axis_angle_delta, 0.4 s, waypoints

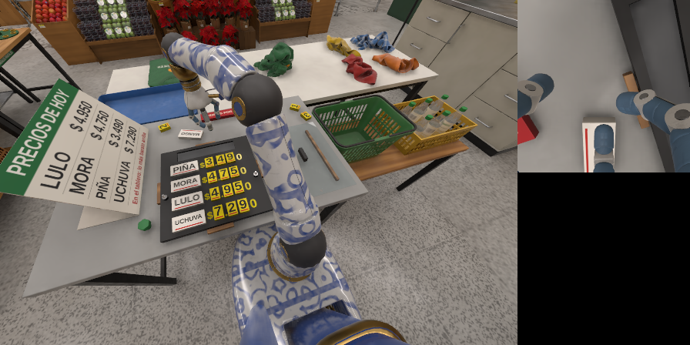R 566 158 76, -6 -9 -99, -63 78 -3, 48, tips 0 -55 146, 18 10 147, -18 11 147. Base. Camera 7 130 533, 52 -17 -84, -30 -95 0

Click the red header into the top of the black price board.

position: 6.0 -3.6 -0.6; rotation: -0.05 0.00 1.00 37.7; gripper: 4.8; thumb: 0.0 0.0 0.1; index: 0.0 0.0 0.0; middle: 0.0 0.0 0.1
base: 0.0 0.0 0.0
